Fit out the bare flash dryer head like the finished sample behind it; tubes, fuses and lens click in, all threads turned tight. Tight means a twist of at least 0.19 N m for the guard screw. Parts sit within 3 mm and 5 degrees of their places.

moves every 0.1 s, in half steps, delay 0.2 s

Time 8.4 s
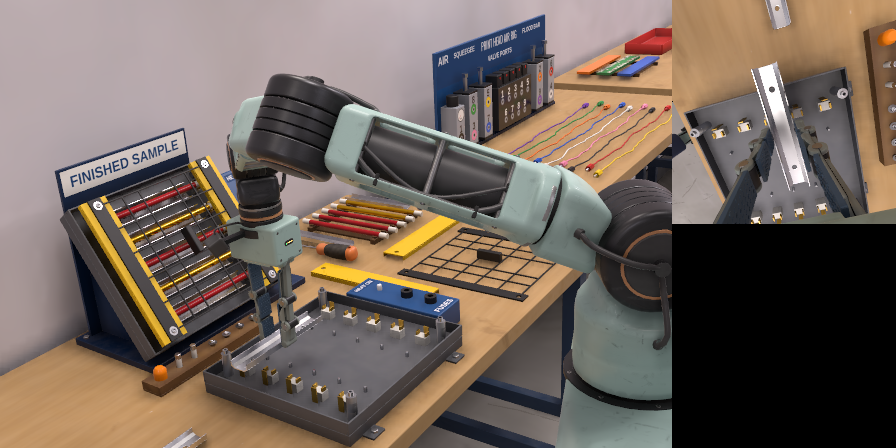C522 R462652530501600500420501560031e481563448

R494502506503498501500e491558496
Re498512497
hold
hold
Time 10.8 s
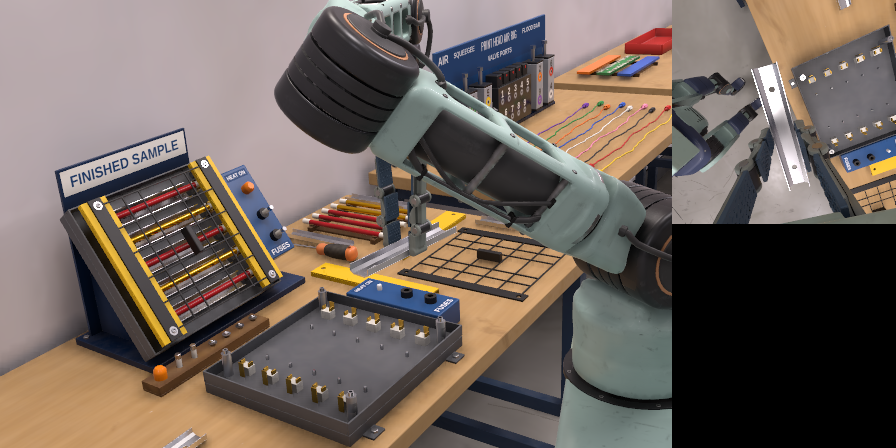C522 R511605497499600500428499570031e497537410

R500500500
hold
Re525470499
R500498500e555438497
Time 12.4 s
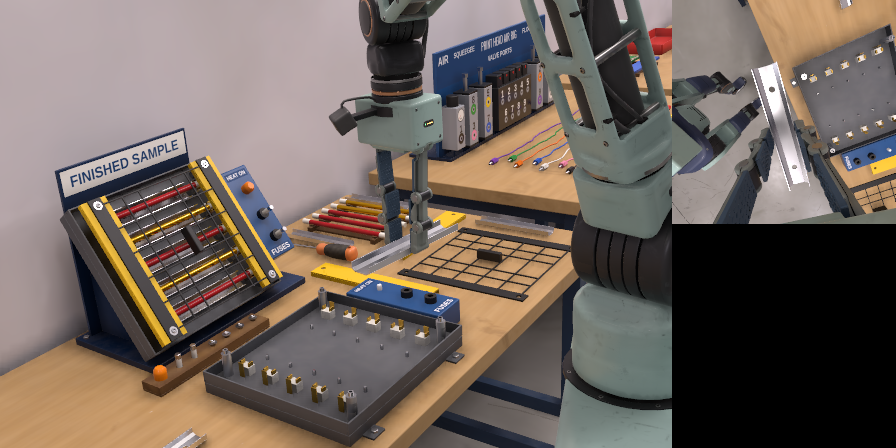C522 R511605497500600499429500570031e542503421

Re554484535
Re548488532
Re538492528
R500498500e530494522
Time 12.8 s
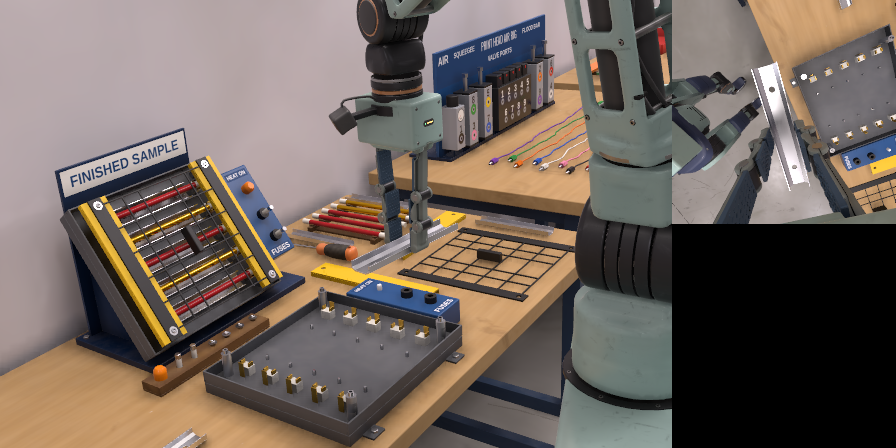C522 R511605497500600499429500570031e554499429

Re524496516
Re519498512
Re515498509
hold
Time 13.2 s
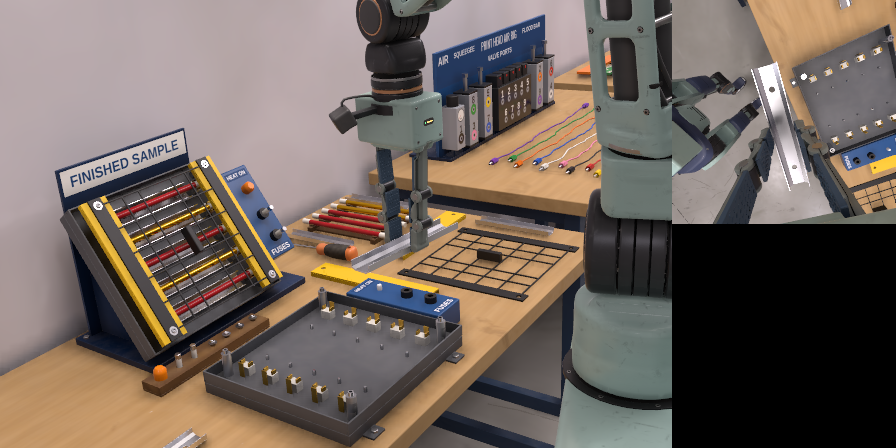C522 R511605497500600499429500570031e559498433

hold
hold
R498500501
R496498505
R490494511
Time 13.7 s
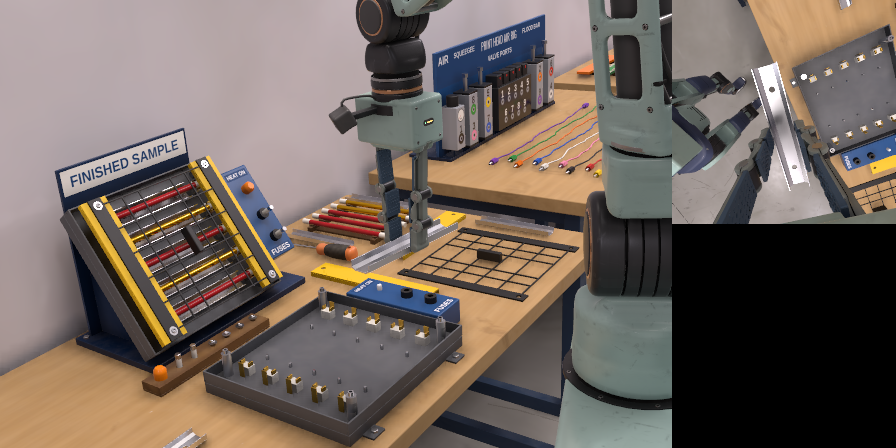C522 R511605497500600499429500570031e560498434

R483492515500498500500
R476490522
R469490531501498502500
R461488540501498502500e500506561
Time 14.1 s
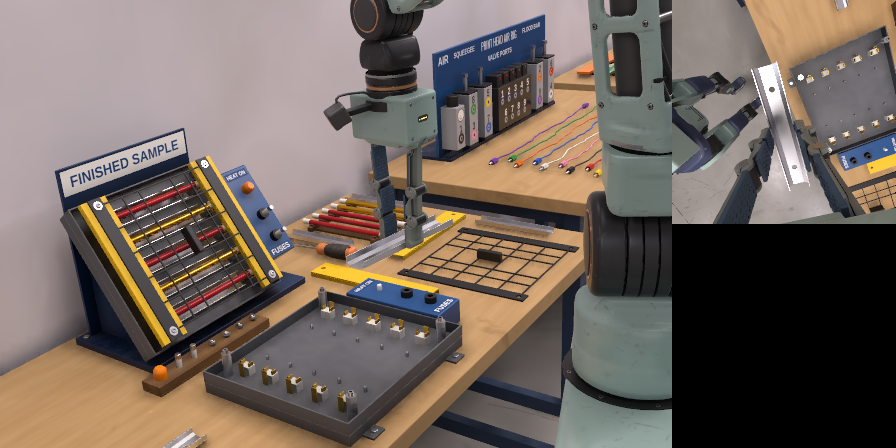C522 R509604500500600499428501570031e561498440

R455490549501498502500e491510569
R452494555e482514574
R450498564500498500500e475520574
R447506570e463526574
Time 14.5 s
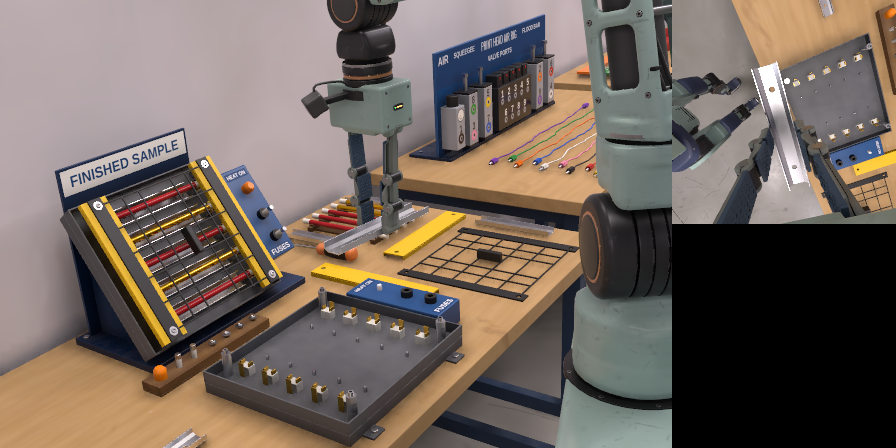C522 R500602509500600499427500569031e560500455

R442522581e451534577
R440538589e438542575
R441554591e432550568
R442566585504500502500e430556562
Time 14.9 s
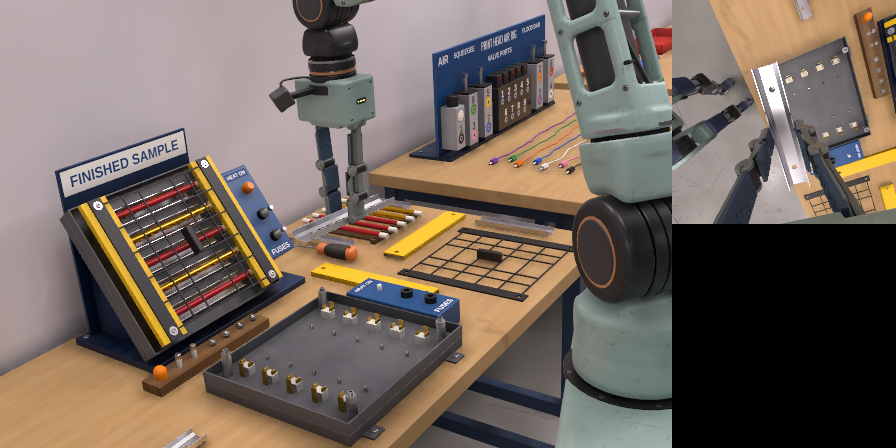C522 R488605525501600498427502568031e549508473

R445578579504498502500e430560555
R451584570e432564549
R457586560502496503500e439564542
R460588553502494503500e443568537
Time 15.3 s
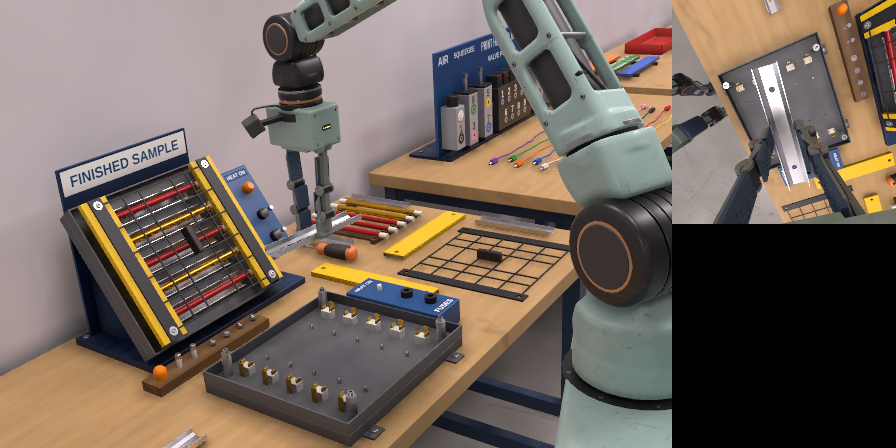C522 R476620543501600499426502567031e533522486

R463584544504494502500e449564531
R467580534503494501500e455562526
R470570528501494502500e463556520
R475560520501494502500e470550516
